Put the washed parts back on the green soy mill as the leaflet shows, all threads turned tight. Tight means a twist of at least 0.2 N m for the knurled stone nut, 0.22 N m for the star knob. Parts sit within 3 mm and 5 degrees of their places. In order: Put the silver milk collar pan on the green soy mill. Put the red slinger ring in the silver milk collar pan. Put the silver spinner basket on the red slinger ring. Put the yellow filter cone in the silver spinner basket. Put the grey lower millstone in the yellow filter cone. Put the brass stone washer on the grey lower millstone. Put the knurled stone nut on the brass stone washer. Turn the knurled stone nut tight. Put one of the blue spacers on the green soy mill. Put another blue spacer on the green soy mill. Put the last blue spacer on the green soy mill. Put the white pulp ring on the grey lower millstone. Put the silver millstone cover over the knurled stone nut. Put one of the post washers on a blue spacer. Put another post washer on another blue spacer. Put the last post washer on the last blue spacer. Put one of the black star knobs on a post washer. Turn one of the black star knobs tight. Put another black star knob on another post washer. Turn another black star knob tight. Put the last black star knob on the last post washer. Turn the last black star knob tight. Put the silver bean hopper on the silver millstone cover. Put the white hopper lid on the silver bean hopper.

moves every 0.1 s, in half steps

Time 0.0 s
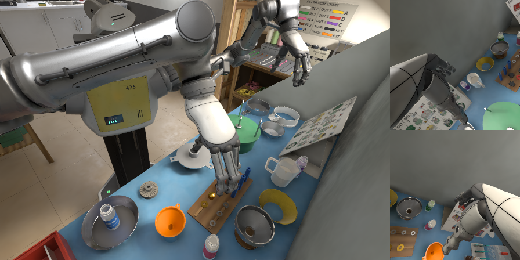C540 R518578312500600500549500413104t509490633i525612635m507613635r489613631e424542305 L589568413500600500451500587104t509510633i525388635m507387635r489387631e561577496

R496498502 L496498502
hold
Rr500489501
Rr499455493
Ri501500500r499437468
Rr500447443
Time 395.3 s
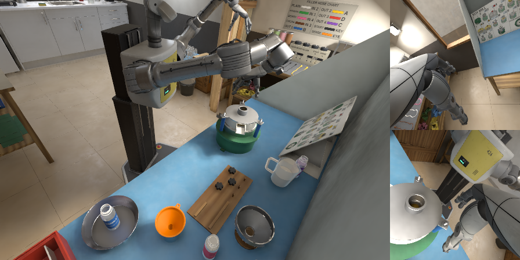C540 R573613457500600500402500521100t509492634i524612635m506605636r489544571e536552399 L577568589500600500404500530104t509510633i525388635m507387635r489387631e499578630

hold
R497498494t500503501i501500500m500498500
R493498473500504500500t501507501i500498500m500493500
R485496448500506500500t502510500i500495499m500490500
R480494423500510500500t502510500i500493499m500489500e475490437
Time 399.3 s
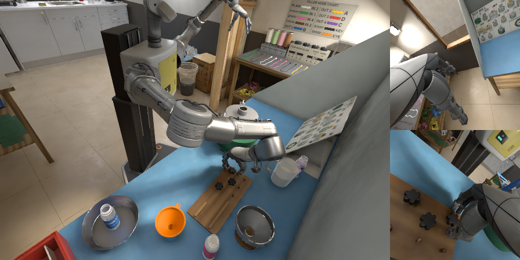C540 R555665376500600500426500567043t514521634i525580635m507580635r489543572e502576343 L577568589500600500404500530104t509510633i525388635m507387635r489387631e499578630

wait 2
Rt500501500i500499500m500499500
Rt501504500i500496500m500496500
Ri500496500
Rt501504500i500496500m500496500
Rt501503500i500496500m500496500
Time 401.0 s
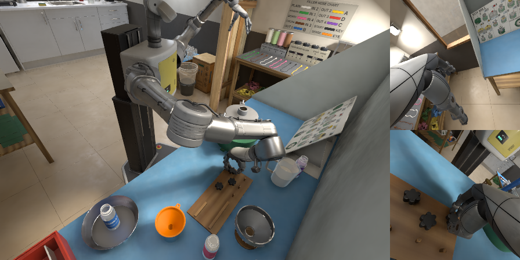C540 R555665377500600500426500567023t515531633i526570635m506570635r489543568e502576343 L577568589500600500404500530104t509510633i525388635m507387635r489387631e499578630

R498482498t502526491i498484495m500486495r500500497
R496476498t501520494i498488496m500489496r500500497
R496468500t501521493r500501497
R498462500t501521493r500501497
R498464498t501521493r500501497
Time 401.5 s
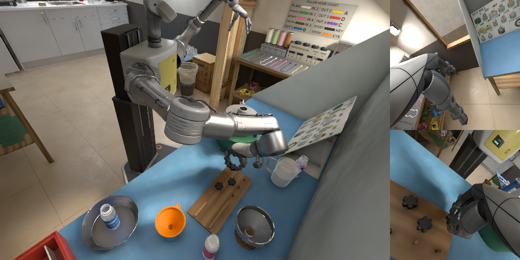C540 R555658377500600500426500567023t515530634i525570635m506569635r489544563e500572342 L577568589500600500404500530104t509510633i525388635m507387635r489387631e499578630

R498470498t501521494r500501498e500480504
R498482500t501522494i499489497r500501498e504488504
Rt501522494m500490496r500501499
Rt501522493r500502499
Rt501522493
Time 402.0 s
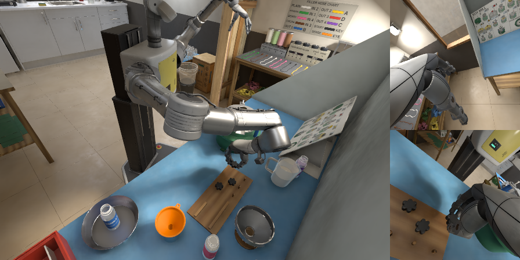C540 R555654377500600500426500567023t515530634i526569635m507569635r489546560e500570343 L577568589500600500404500530104t509510633i525388635m507387635r489387631e499578630

Rt501522493
Rt501522493
Rt501522493
R498500500t501522493
Rt501522493
Rt501522493
Rt501522493
Rt501522493
R498486500500496500500t501522493
R498464500500490500500t501522493
R498440500500482500500t501522493
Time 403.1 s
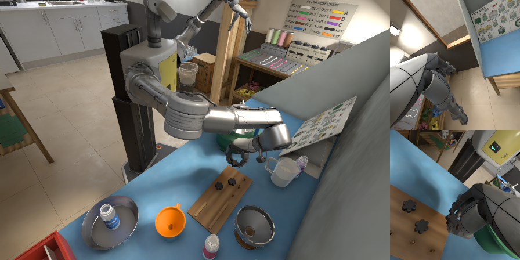C540 R555650377500600500424500565023t515530634i526569635m507569635r489547560e500569343 L577568589500600500404500530104t509510633i525388635m507387635r489387631e499578630

R498418500500476500500t501522493e501466510
R498406500500472500500t501523492i498488496m500489496e502456514
R496400500500470500500t502526491i498486495m499488495e504454517
R498398504500470500500t502529489i497485495m499486494e506458519
R501400512500468500500t502531489i497484495m499485494e514462524
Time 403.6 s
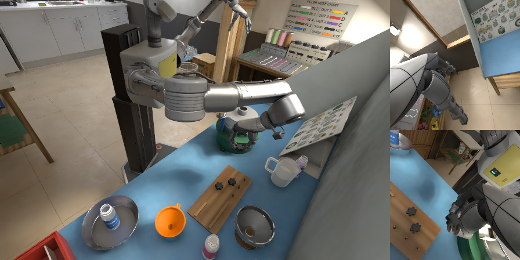C540 R555625377501600501410500543023t515530634i526569635m506569635r489547560e499557346 L577568589500600500404500530104t509510633i525388635m507387635r489387631e499578630

R505410533500468502500t502530489e525462533
R510424557498470502500t502530489e536466542
R516446578498468502500t502530488i498484494e547474551
R516468590500468500500t502531488e554482556
R518484596500470500500t502530489e556490558
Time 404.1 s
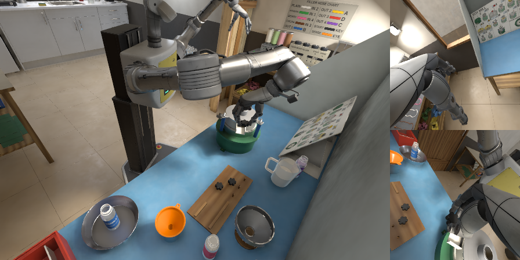C540 R559608394500600500401500514023t515531634i526569635m506569635r489547560e508548357 L577568589500600500404500530104t509510633i525388635m507387635r489387631e499578630

R518492598500470500500t501527490i498486495m500487494e559496565
R518498598502468500500t501524492i498487496m500489495e559496571
R518502598502468500500t501526491m500488495e552482582
R518500598500470498500t502529489i497485495m499486494e549480588
R518500598500470498500t500522493i498488496m500490496e547494586
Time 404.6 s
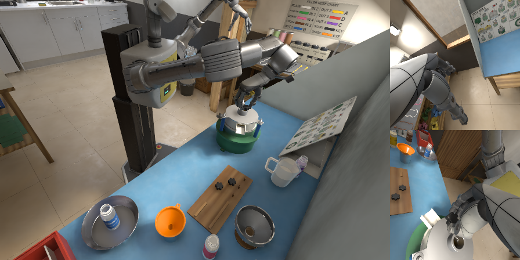C540 R565607421500600499401500484023t515530634i526569635m507569635r489547560e523545377 L578568589500600500404500530104t509510633i525388635m507387635r489387631e499578630

R518500596502468500500t501524492i498487496m500489496e547506586
R518500596502468500500t501527490i498485495m500487495e543506591
R518500596502470498500t501524492i498487496m499488495e531490604
R518502598500470498500t501527490i497486495m499487494e525492607
R513508584500472498500t502530489i497484495m499485494e525508589
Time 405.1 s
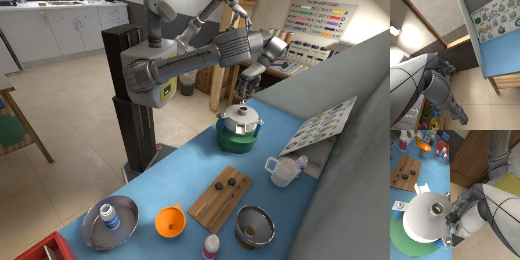C540 R571608448499600500410499456023t515530634i526569635m507569635r489547560e533544403 L577568589500600500404500530104t509510633i525388635m507387635r489387631e499578630

R510524561500478498500t502530489e521522563
R505534533502486498500t502530489e516526536
R501532510t501527491i497485495m499487495e510522515
R498520500t501524492i498487495m499488495
Rt500521493i498489496m499490496
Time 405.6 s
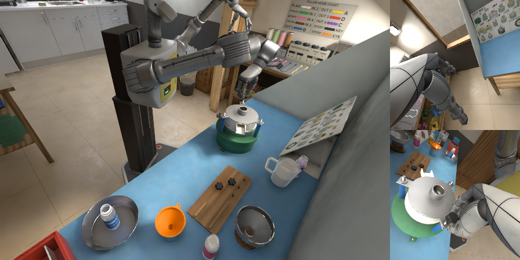C540 R573615458500600500416500446023t515530634i526569635m507569635r489547560e537548412 L578568589500600500404500530104t509510633i525388635m507387635r489387631e499577630

Rt500521493
Rt500521494
R496498498t500521494
Rt500521494
R498500496t500522493m500490496
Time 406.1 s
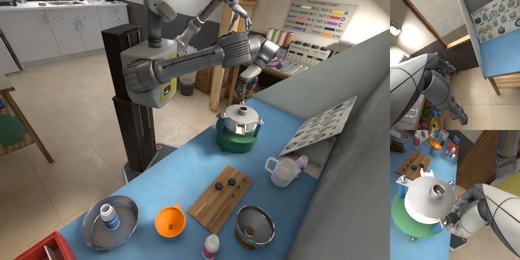C540 R573615458500600500416500446023t515530634i526569635m506569635r489547560e537548411 L577568589500600500404500530104t509510633i525388635m507387635r489387631e499578630

R498502496t500522493
R496504498t500522493
R496506498t500522493
R498508498500498500500t500522493
R498508500t500522493
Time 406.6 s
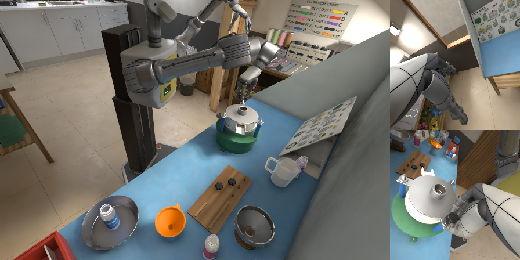C540 R573617457500600500416500446023t515530634i526569635m507569635r489547560e537549411 L577568589500600500404500530104t509510633i525388635m507387635r489387631e499578630

R496508500t500522493
R496506498t500522493
Rt500522493
Rt500522493
Rt500522493
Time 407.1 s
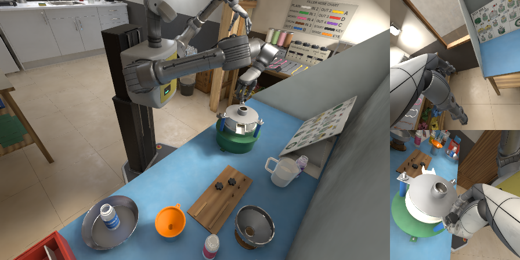C540 R573618457500600500416500445023t515530634i526569635m506569635r489547560e538550411 L577568589500600500404500530104t509510633i525388635m507387635r489387631e499578630

Rt500522493
Rt500522493
Rt500522493
R498500500t500522493
R498504500t500522493
R496506498t499522493
R496504498500504500500t499522493
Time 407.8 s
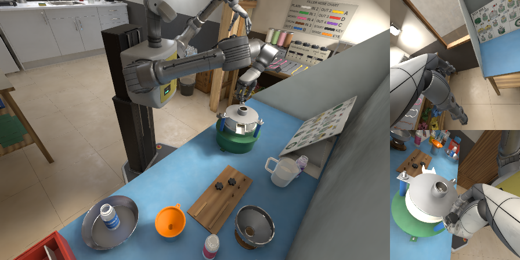C540 R573619457500600500416500445023t515530634i526569635m506569635r489547560e538551411 L577568589500600500404500530104t509510633i525388635m507387635r489387631e499578630

R498502498500522500500t499522493
R498500498500546500500t499522493e500500498
R498500498500572500500t500523493i498488497m500489496
R498500498500594498500t500526491i498487496m500488495e493494467
R498500498502604498500t501529489i498485495m500486494
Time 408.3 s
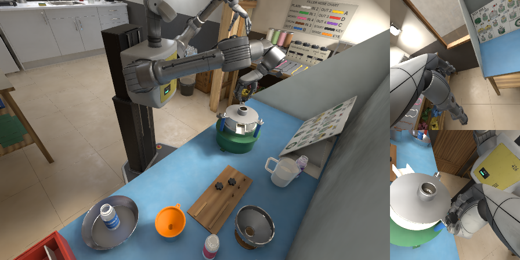C540 R573620458500600499400500494023t515530634i525569635m507569635r489547560e537550406 L577568589500600500404500530104t509510633i525388635m507387635r489387631e499577630

R500500498502604500500t501531489i498484495m499486494e488520420
R500500498502604500500t501531488e487548394
R500500496502606500500t501531488e476544387
R498500496502608500500t501530488
R498500496502606500500t500530489i497484494
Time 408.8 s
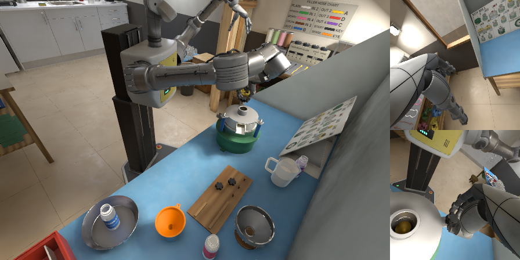C540 R573620458500600499439501579022t515531634i526569635m506569635r489547560e530555382 L577568589500600500404500530104t509510633i525388635m507387635r489387631e499577630

R498500496502606498500t500530489e440440441
R498500496500604498500t500530489
R498500498500604498500t500530489e435384509
R498502498502604498500t500530489
R496502498502602498500t500530489
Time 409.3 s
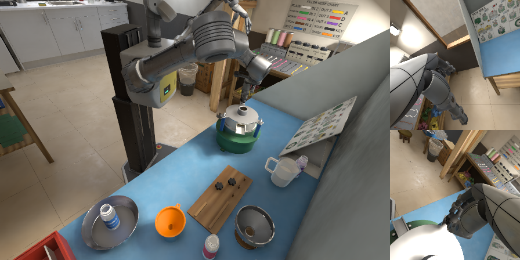C540 R573620458499600499532501595022t515530634i526569635m506569634r489547560e513528380 L577568589500600500404500530104t509510633i525388635m507387635r489387631e499577630

R494502499500596500500t500530489
R494500497498582498500t500531489
R496498496498564498500t503531488i498485495
R496498496498538498500t503531488
R496498496498514498500t503531488m500486494
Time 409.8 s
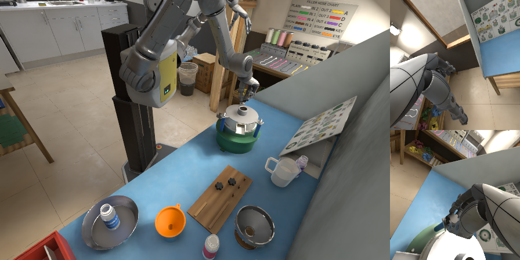C540 R573620458499600500583500555022t515530634i526569635m506569634r489547560e500502427 L577568589500600500404500530104t509510633i525388635m507387635r489387631e499577630

Rt503531488
Rt503530489
Rt502526492i497487496m499487495
Rt501511497i499494498m500495498
Rt500500499i501500500m501500500
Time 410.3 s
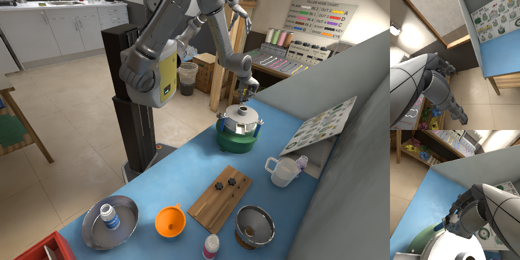C540 R573620457500600500584500554023t515530634i526569635m507569635r489547560e499502430 L577568589500600500404500530104t509510633i525388635m507387635r489387631e499577630

Rt500500499i500501500m500501500
R496500498t500499500i500501500
Rm499500500
Rt500498500i500502500m500502500
Rt499495500i500506500m500506500r500499502
Rt499494500i499508500m500509500r500497506
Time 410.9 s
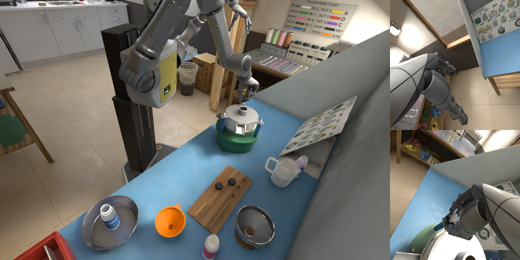C540 R573620457500600500584500554031t515526634i527574635m507573635r489547561e499502430 L577568589500600500404500530104t509510633i525388635m507387635r489387631e499577630

Ri499506500m500506500r500497507
Ri499502500r500498507
Rr500499505
hold
R498498500500482500500r500500502
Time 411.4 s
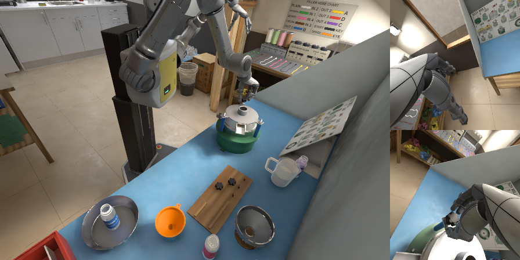C540 R573620457500600500584500555041t514522634i525579635m507579635r489543570e499502430 L577568589500600500404500530104t509510633i525388635m507387635r489387631e499577630

R496498502500458500500
R496500500502440500500
R498500498502428500500
R501498494502424500500e567668272
R503496490502416498500e566688334
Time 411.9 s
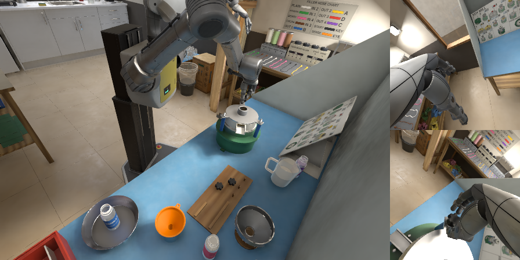C540 R573620458500600499542501591041t514522634i525579635m507579635r489543571e511524383 L577568588500600500404500529104t509510633i525388635m507387635r489387631e499577630

R498496496502404500500e566676409
R496496498502396502500
R494496499502390502500e572610526
R496498500502388502500
R496498500502388502500e564556581
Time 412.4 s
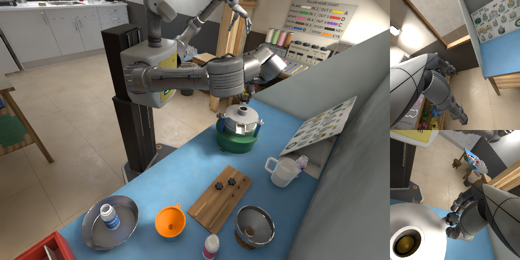C540 R573620457501600500449501586041t514522634i525579635m507579635r489543571e528558376 L578568589500600500404500530104t509510633i525388635m507387635r489387631e499578630

R496500500500404502500
R494498499498428502500
R494498497498456502500t500503500i500496500m500496500
Rt501504500i500495500
Ri500495500m500495500
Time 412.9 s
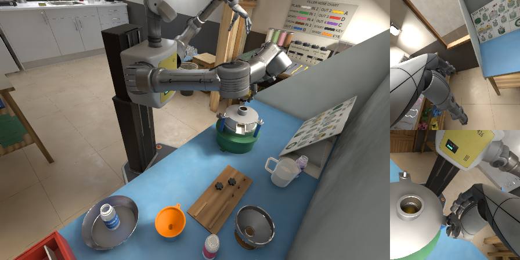C540 R573620457500600500411500546036t514524634i525576635m507576635r489543571e536564389 L577568589500600500404500530104t509510633i525388635m507387635r489387631e499578630

Rt500503500i500495500m500495500
Ri500495500m500495500
Rt500503501i500495500m500495500
Rt500503501i500498500m500501500
Rt501504500i500501500m500501500
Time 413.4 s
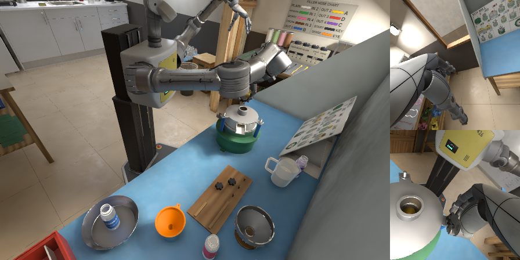C540 R573620457500600500411500546028t515527635i526570636m507572636r489543571e536564389 L577568589500600500404500530104t509510633i525388635m507387635r489387631e499578630

Rt501508498i499495499m500495498r500500499
R498500500t502519494i498488496m500488496r500500497
Rt503530489i498482494m499483493
Rt503530489i498482494r500500497
Rt502525491i498484495m499487495r500500497e504518500
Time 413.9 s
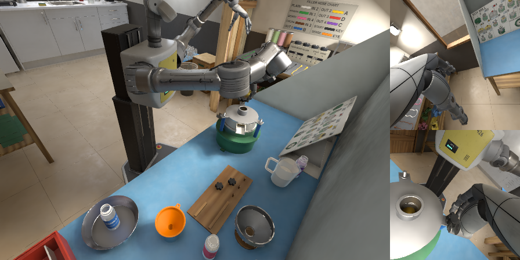C540 R573620457500600500411500546023t515530634i526569635m506570635r489543568e536564389 L577568589500600500404500530104t509510633i525388635m507387635r489387631e499578630

Rt501521493i498487496m500489496r500500497e510548497
Rt501521493r500500497e511566495
Rt501521493r500501497e512572501
Rt501521494m500489496r500501497e511574507
R498498498500512500500t501521493r500501497e506558501
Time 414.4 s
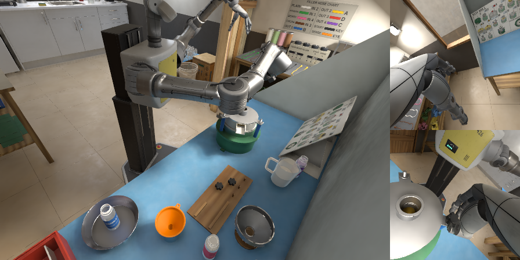C540 R573620457500600500411500546024t515530634i526569635m506570635r489544563e538580388 L577568589500600500404500530104t509510633i525388635m507387635r489387631e499578630

R498498498500534500500t501523493i497486496m500488496r500501498
R498500498500562498500t502525491i497485495m500487495
R498498498500590498500t502528490i497483494m500486494r499502499
R498498498500606500500t502530489i497482494m499485494e453490412
R498500496502612500500t502530489
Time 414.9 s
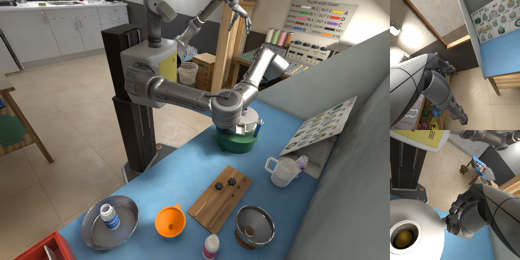C540 R573620458500600499457501590023t515530634i526569635m507570635r489546560e531583373 L577568589500600500404500530104t509510633i525388635m507387635r489387631e499577630

R498500496502612498500t502530489
R498500496502608498500t502530489
R498500496502606498500t502529489
R498500496500606498500t502530489
R496500496500606498500t502529489
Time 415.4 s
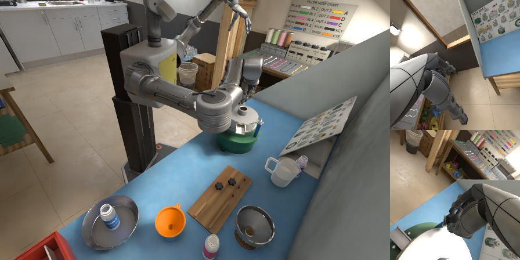C540 R573620458499600499554501584023t515531634i526569636m506570635r488547560e520575358 L577568589500600500404500530104t509510633i525388635m507387635r489387631e499577630

R496500498500610498500t502529489
R496500498500612498500t502529489
R496500498500612500500t502529489e544478561
R496500498500610500500t502529489e548458582
R496500498498610500500t502529489e548450594
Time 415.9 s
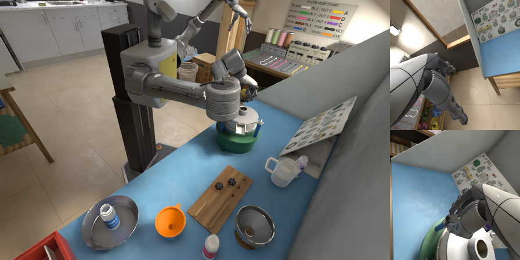C540 R573620457499600502600501497023t515531634i526569636m506570635r488547560e527570369 L578568589500600500404500530104t509510633i525388635m507387635r489387631e499578630

R496500498496612500500t502530489e541422609
R496500498496612502500t502530489e521382621
R496500498496610502500t502530489e502362633
R496500498496612502500t502530489e487368641
R496500498498604500500t502530489e482404629
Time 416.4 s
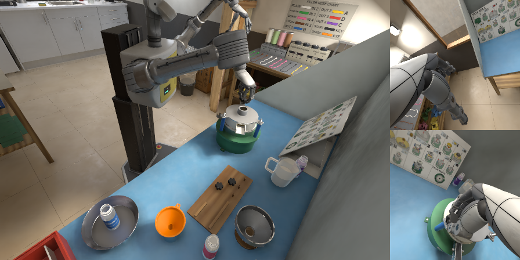C540 R573620457500600501548501412023t515530634i526569636m506569635r488547560e531541401 L577568589500600500404500530104t509510633i525388635m507387635r489387631e499577630

R496498498498584500500t501530489e483440601
R496498498498556500500t501529489e488464571
R496498498500528500500t501530489
Rt501530489
Rt501530489
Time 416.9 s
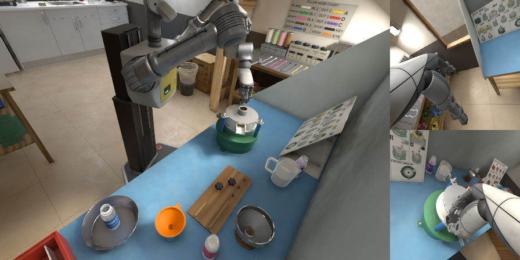C540 R573620457500600501505501400023t515530634i526569636m506569635r488547560e529532415 L577568589500600500404500530104t509510633i525388635m507387635r489387631e499577630

Rt501530489i497482493
Rt501530489
Rt501530489
Rt501530489
R496498498t501530489
Rt501530489
Rt501530489
Rt501530489
Rt500526491i497485495m500488495
Rt500511497i499493498m500495498
Rt500499500i501500500m499500500
Ri500501500m500501500
R496498498m500501500
Rt500501500i499501500m500501500
Rt500499500i500502500m500502500
Rt499495500i500507500m500506500r500499502
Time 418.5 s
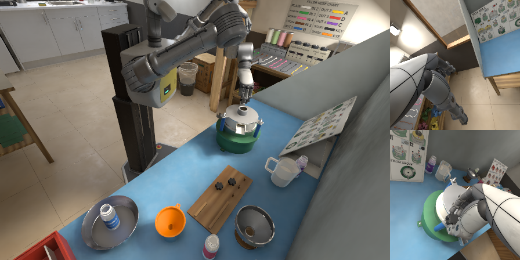C540 R573620457500600500505500400029t515527634i526572636m506572635r488547560e529532415 L577568589500600500404500530104t509510633i525388635m507387635r489387631e499577630

Rt499493500i500508500m501507500r500499505
Rm501506500r500499506
Rt500498500r501499506
Rt500501500r501499505
R498498500500498500500r500498504
